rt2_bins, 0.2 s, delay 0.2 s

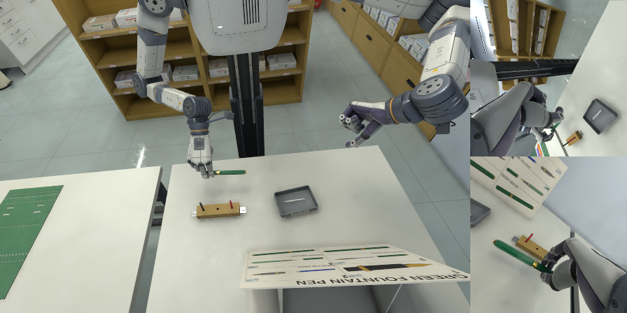R 383 -147 113, 9 -1 -100, 100 -3 9, 10, tips 15 32 124, 24 57 126, 6 57 125, -10 42 56, -22 42 51. L 420 255 262, 13 -65 -75, 99 2 16, 0, tips 37 -39 120, 20 -42 64, 5 -40 64, -10 -37 59, -22 -37 55. Base. Camera 863 4 755, -64 -7 -76, 2 99 -11

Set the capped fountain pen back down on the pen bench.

0 128 127 105 128 129 127 255 128 128 128 128 128 128 128 128 128 128 128 128 128 128 128 122 153 149 128 128 128 255 128 128 128 128 128 128 128 128 128 128 128 128 128 128 128 128 128 128
